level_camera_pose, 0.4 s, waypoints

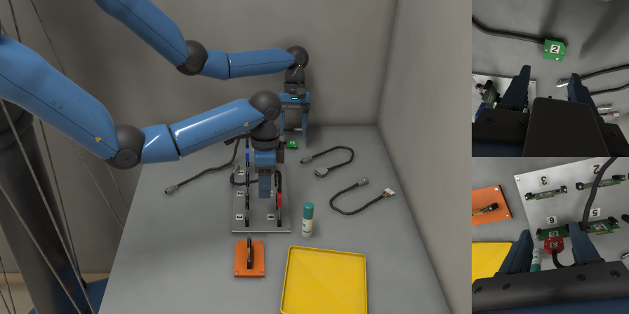R 53 760 946, 0 100 0, 3 0 100, 54. L 157 812 1273, -3 94 -34, 100 0 -9, 58. Base. Camera 873, -1 58 82, 100 2 0
R513690487500600500503500600054 L539703568497594466600500491058 B500500500

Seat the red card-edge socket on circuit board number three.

R513691487 L539704568497594466600500491058
